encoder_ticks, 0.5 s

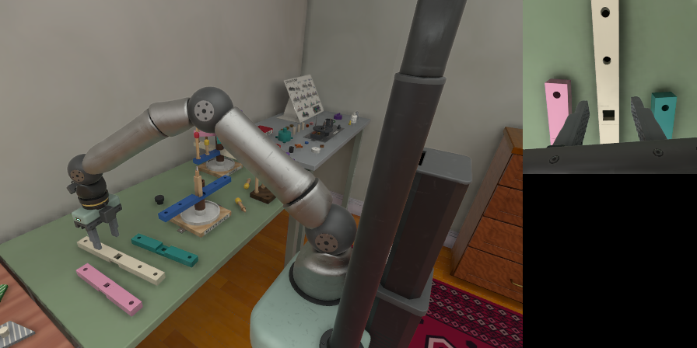R joints -12 45 17 80 -15 58 21, 602 240 69, 0 -1 -100, 20 -98 1, 49. Torso joints 464. Base. Camera -98 526 618, 48 -75 -46, -83 -55 4
1907,2562,2245,2955,1881,2705,2292,49,464,0,0,2048

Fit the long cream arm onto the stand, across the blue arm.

1897,2577,2233,2952,1888,2686,2333,49,464,0,0,2048
